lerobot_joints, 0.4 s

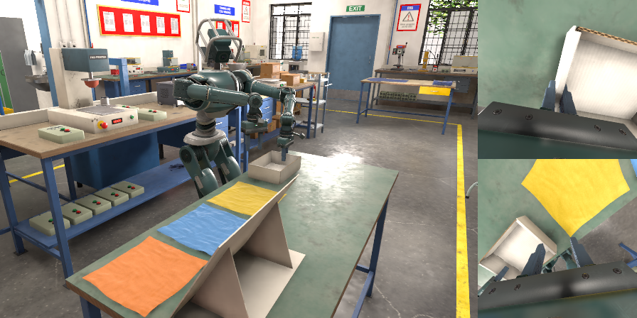R joints 113 61 -117 101 -80 81 -113, 458 -332 185, 0 0 -100, -51 -86 0, 50. L joints 83 6 -103 75 87 -75 69, 474 -21 45, -1 0 -100, -1 -100 0, 9. Torso joints 402. Base. Camera 1128 -1545 621, -49 80 -33, 85 53 1
{"right_j1.pos": 113.4, "right_j2.pos": 61.0, "right_j3.pos": -117.5, "right_j4.pos": 100.6, "right_j5.pos": -80.3, "right_j6.pos": 81.3, "right_j7.pos": -113.5, "right_grip.pos": 45, "left_j1.pos": 82.6, "left_j2.pos": 6.2, "left_j3.pos": -103.0, "left_j4.pos": 74.7, "left_j5.pos": 86.9, "left_j6.pos": -75.0, "left_j7.pos": 69.0, "left_grip.pos": 8, "t1.pos": 401.7, "forward.pos": 0.0, "left.pos": 0.0, "turn_left.pos": 0.0}

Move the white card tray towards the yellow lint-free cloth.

{"right_j1.pos": 113.4, "right_j2.pos": 61.0, "right_j3.pos": -117.5, "right_j4.pos": 100.5, "right_j5.pos": -80.2, "right_j6.pos": 81.2, "right_j7.pos": -113.6, "right_grip.pos": 45, "left_j1.pos": 82.1, "left_j2.pos": 6.0, "left_j3.pos": -103.2, "left_j4.pos": 74.0, "left_j5.pos": 86.6, "left_j6.pos": -74.8, "left_j7.pos": 68.7, "left_grip.pos": 27, "t1.pos": 401.6, "forward.pos": 0.0, "left.pos": 0.2, "turn_left.pos": 0.0}
